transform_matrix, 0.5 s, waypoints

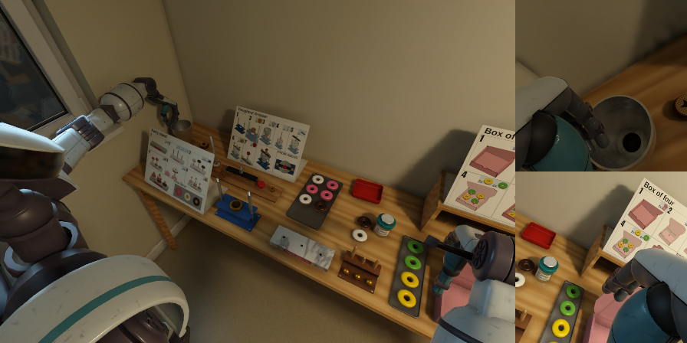R 581 -574 1172, 0 0 -100, 100 0 0, 119, tips 21 -14 152, 30 130 154, 6 130 155. L 734 785 970, -22 -5 -98, -96 -19 22, 29, tips 21 -33 153, 30 -82 154, 6 -82 155. Base. Camera 101 -417 1775, 53 47 -70, 63 -78 -4
right matrix: 0.000 1.000 0.000 0.581 1.000 0.000 0.000 -0.574 0.000 0.000 -1.000 1.172; gripper: 0.119; thumb: 0.021 -0.014 0.152; index: 0.030 0.130 0.154; middle: 0.006 0.130 0.155
left matrix: 0.198 -0.956 -0.216 0.734 -0.980 -0.193 -0.046 0.785 0.002 0.221 -0.975 0.970; gripper: 0.029; thumb: 0.021 -0.033 0.153; index: 0.030 -0.082 0.154; middle: 0.006 -0.082 0.155
base: 0.000 0.000 0.000

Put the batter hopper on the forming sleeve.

right matrix: 0.000 1.000 -0.001 0.581 1.000 0.000 0.000 -0.574 0.000 -0.001 -1.000 1.172
left matrix: 0.198 -0.956 -0.215 0.733 -0.980 -0.194 -0.042 0.785 -0.001 0.219 -0.976 0.971; gripper: 0.028; index: 0.030 -0.083 0.154; middle: 0.006 -0.081 0.154
base: 0.046 0.000 0.000
